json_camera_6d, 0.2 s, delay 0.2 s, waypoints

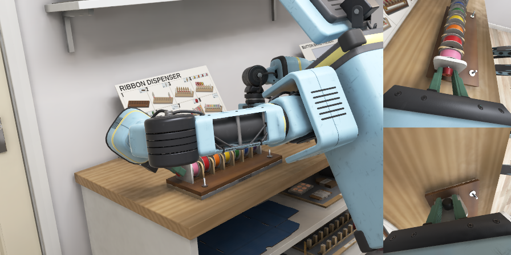R 210 42 1473, 2 100 3, 65 1 -76, 25. L -39 120 1263, 58 50 64, 66 17 -73, 23. Base. Camera 523, -8 -96 -28
{"right": {"position": [0.210, 0.042, 1.473], "rotation": [0.761, -0.037, 0.648, 0.648, 0.014, -0.761], "gripper": 0.025}, "left": {"position": [-0.039, 0.120, 1.263], "rotation": [0.473, -0.849, 0.236, 0.664, 0.168, -0.729], "gripper": 0.023}, "base": [0.000, 0.000, 0.000]}

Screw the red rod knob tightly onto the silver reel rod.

{"right": {"position": [0.208, 0.041, 1.474], "rotation": [0.790, -0.041, 0.611, 0.596, -0.180, -0.782], "gripper": 0.014}, "left": {"position": [-0.039, 0.123, 1.262], "rotation": [0.791, -0.610, -0.050, 0.551, 0.746, -0.373], "gripper": 0.014}, "base": [0.000, 0.000, 0.000]}
